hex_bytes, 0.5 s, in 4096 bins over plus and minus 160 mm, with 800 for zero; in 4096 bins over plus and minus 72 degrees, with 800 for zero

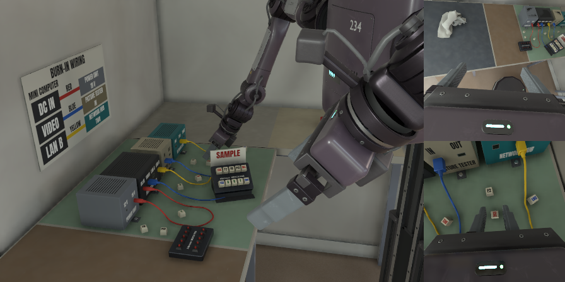R -32 643 1371, -53 82 20, 36 0 93, 32. L 71 237 421, -53 73 43, 49 -15 86, 110. Base. Camera 687, -1 40 92, 100 3 0

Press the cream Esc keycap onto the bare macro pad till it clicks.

7637F78CA8088007F4B57800800800800800800000800800800
